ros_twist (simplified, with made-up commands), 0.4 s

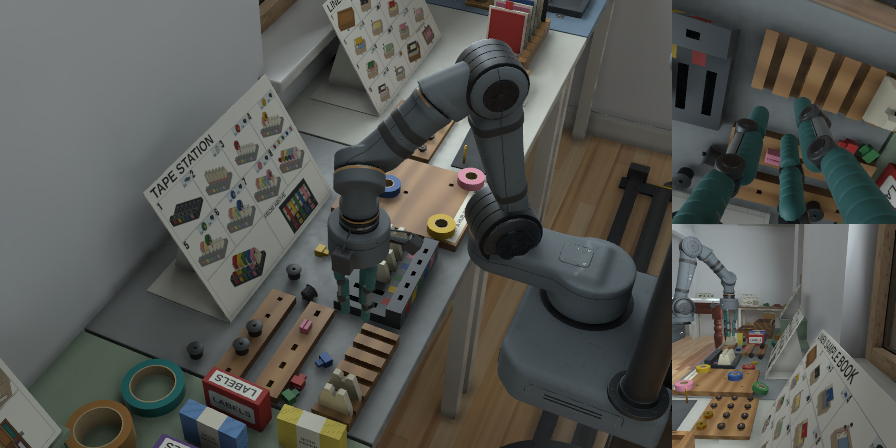R 412 145 114, 0 -1 -100, -87 49 -1, 28. Base. Camera -16 1084 1232, 33 -67 -67, -90 -44 -1

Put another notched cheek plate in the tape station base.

twist: {linear: {x: -0.051, y: 0.215, z: -0.005}, angular: {x: 0.01, y: 0.01, z: -0.03}}
gripper: {position: 0.028}
cmd_vel: {linear: {x: 0.000, y: 0.000}, angular: {z: 0.000}}
